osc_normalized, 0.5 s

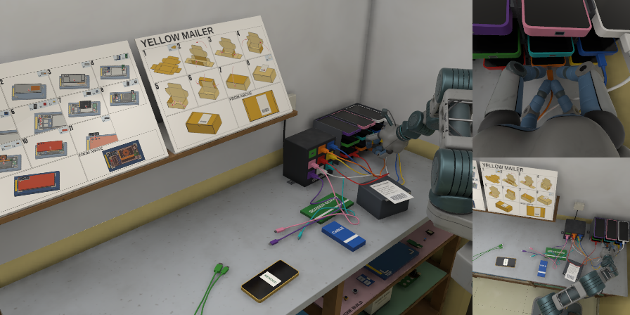R -298 -622 57, -20 -71 -67, -70 59 -41, 17, tips 0 -26 157, 26 0 158, 0 9 156, -9 0 156. Base. Camera 1111 220 854, -57 -67 -47, -76 65 -1

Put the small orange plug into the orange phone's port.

[-0.001, -0.026, -0.001, 0.000, 0.000, 0.000, 0.98, 0.000, 0.000, 0.000, 0.000, 0.000, 0.000, 0.000, 0.000, 0.000, 0.000, 0.000, 0.000, 0.000, 0.000, 0.000]
